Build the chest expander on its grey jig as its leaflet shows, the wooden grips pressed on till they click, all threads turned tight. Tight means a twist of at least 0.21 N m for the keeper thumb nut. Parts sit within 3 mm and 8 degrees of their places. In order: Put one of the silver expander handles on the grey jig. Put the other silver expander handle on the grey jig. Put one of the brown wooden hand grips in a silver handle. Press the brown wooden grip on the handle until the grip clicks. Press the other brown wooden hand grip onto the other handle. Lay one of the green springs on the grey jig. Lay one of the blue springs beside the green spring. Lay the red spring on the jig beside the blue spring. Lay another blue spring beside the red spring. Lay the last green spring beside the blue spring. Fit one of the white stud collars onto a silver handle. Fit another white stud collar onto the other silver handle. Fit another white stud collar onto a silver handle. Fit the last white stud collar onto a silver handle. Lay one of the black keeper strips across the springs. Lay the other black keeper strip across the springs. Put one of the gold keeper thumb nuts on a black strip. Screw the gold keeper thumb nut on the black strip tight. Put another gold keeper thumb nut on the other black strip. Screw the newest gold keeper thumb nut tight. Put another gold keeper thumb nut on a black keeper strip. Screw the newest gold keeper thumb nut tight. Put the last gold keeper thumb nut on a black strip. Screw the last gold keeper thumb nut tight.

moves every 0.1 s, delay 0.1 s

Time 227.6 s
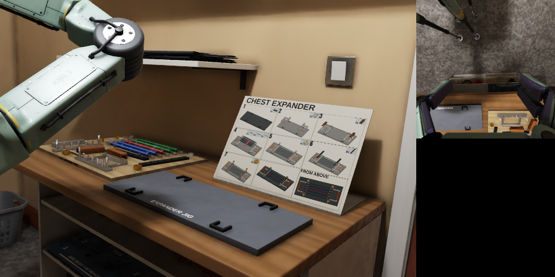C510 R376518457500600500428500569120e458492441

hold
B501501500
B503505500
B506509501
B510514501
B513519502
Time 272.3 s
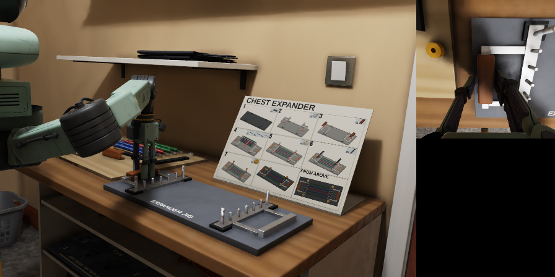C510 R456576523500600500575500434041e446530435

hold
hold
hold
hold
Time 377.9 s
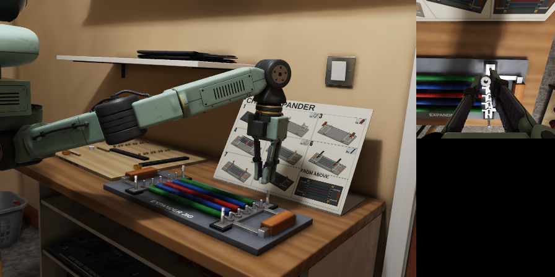C510 R540561477500600500576500435018e457528453

R506507497
R504508499
R503509500
R501506502
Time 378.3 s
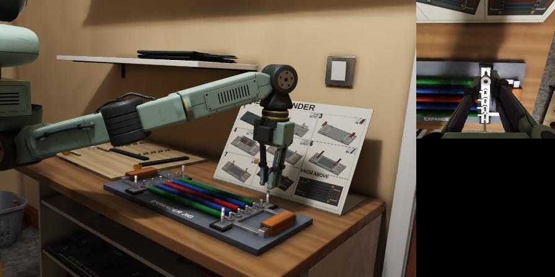C510 R543564476500600501576501435018e459530455

R498503502
R497503500
R497503498
R499503497
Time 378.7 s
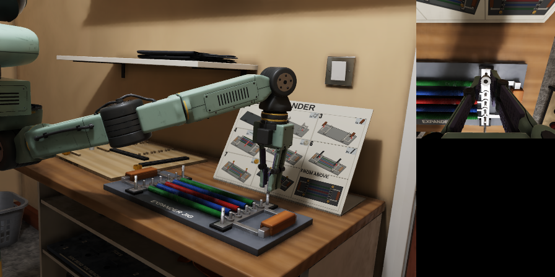C510 R542565476500600500576500435018e459530454

R502504497
R502508499
R500510501
R500509499
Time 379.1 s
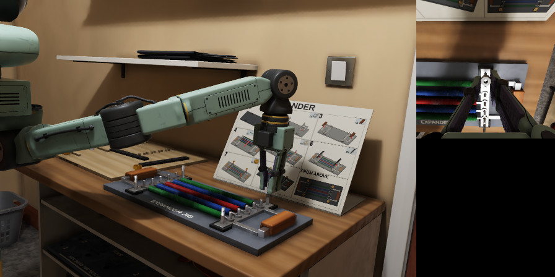C510 R543567476500600501576501435018e459531454

R501506498
R499503500
R497502503
R500502501
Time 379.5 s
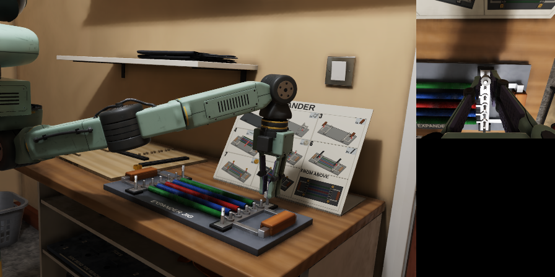C510 R543570476500600500576500435018e458532453

R503501498
R501500501
R498500504
R499501502
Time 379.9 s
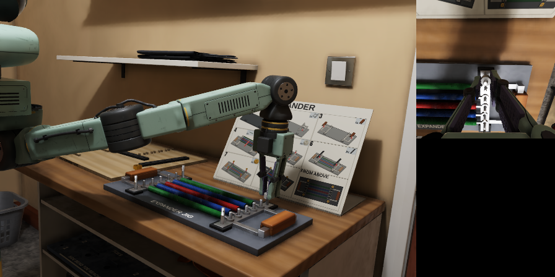C510 R543570476499600500576501435018e459533453

R500501500
R501501499
hold
hold
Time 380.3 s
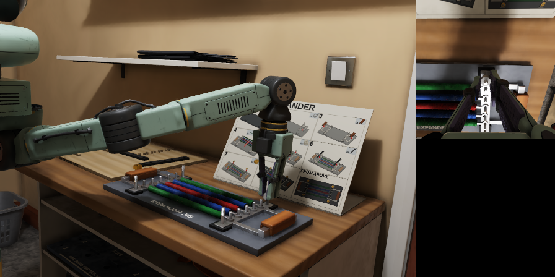C510 R543571476500600500576501435018e459533453

R500500500
R500501500
R500507500
R500512500500500500510
R500510500500500500507
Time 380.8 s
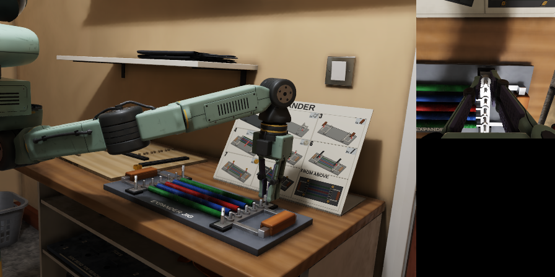C510 R543573476500600500576500435018e458534452

R500504500
hold
R500498500
R500490500
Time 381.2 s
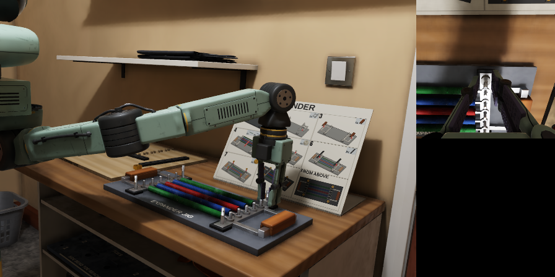C510 R543575476500600500576500435025e458535451

R500482501
R499478501
R496477503500498500500
R490482509500496500500
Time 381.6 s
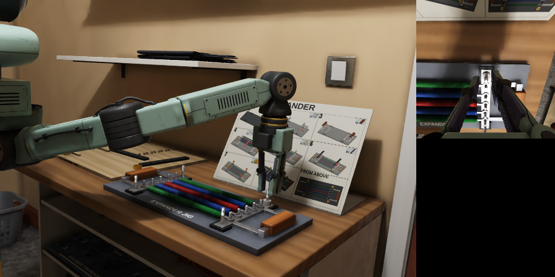C510 R542567476500600501576500435025e458531453

R484488516500494500507
R477495526500492500500
R472500536500492500500
R470504542500492500500e492495490
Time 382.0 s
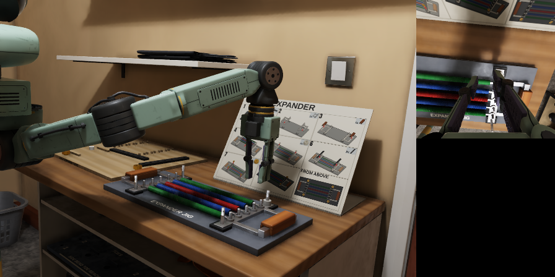C510 R534562485501600500582500443032e456529450

R470507546500492501500e495494496
R472510548500492501500e500498501
R474511549501492501500
R475512550501491501500
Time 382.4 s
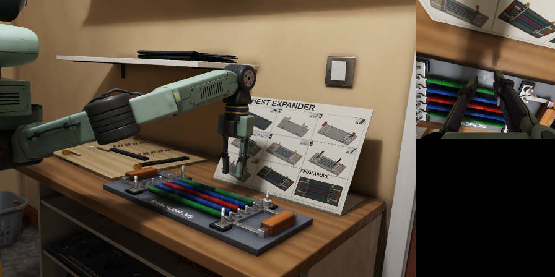C510 R520566504501600500588499453032e454527447

R476511549501492501500
R476511550501492500500
R477510550500492500500
R478507550500492501500
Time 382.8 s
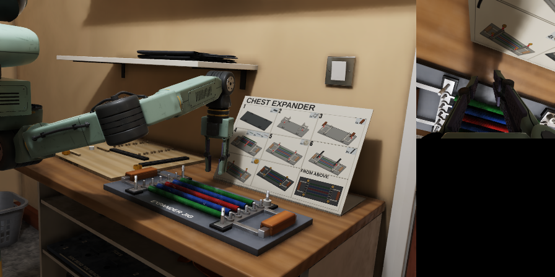C510 R509571526501600500594500465032e457528452

R479505551501491501500
R480503550501492500500
R479502550500492500500
R479500551500492500500
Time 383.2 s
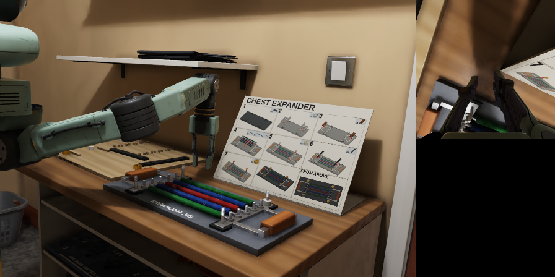C510 R497573550500600500598500478032e463528468

R480499551501492500500
R481498551501492500500
R481498552500491500500
R481498552500491500500
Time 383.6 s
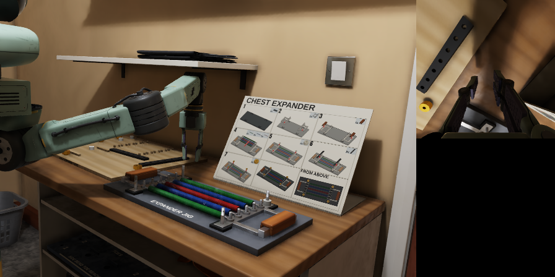C510 R489572569500600500599500489032e465527481

R481498551501492500500
R481499552501492500500
R481500551500492499500
R482501551500492499500
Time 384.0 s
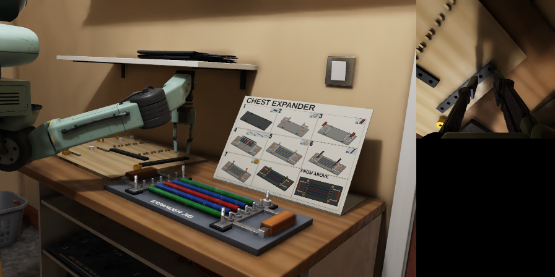C510 R480572592499600500600501502032e465527502

R482500552501492500500
R482501551501492500500
R482501551501492500500
R482501552501492499500
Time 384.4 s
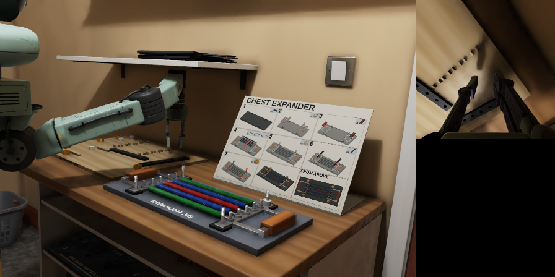C510 R471572614499600500599501514032e459528523

R483501549501492499500
R485501544501491500500
R488501536500492500500
R492501525500494499500
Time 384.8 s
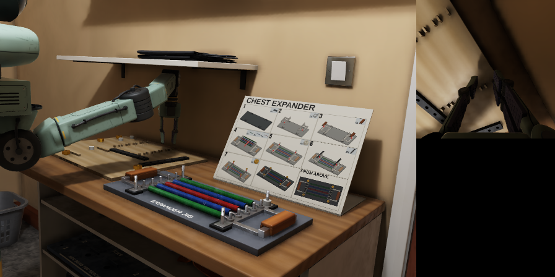C510 R463572634499600500596501527032e447530545

R496501516501495499500
R500500507
R500500502
hold
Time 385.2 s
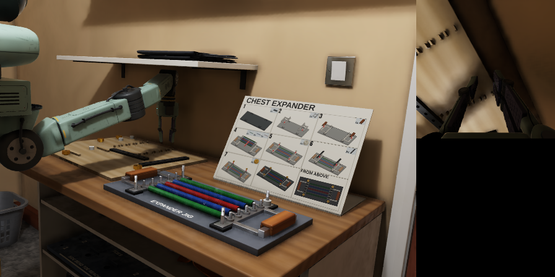C510 R461572640499600500595501532032e439531554

hold
hold
B500503500
B500509500
B500515500
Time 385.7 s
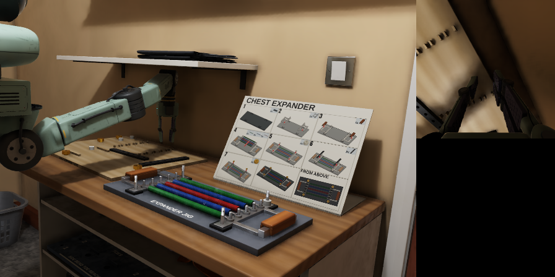C510 R461572640500600500595500532032e439531554

B500521500
B500526500
B501531500
B501535500
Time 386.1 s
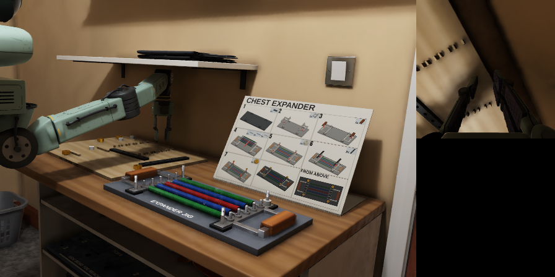C510 R454572645499600500595500532032e433531560

B500537500
B500540500
B500540500
B501541500
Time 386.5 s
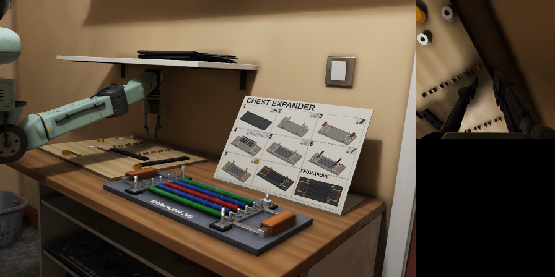C510 R442572656500600500595500532032e420531571

B501540500
B500538500
B500535500
B500532500
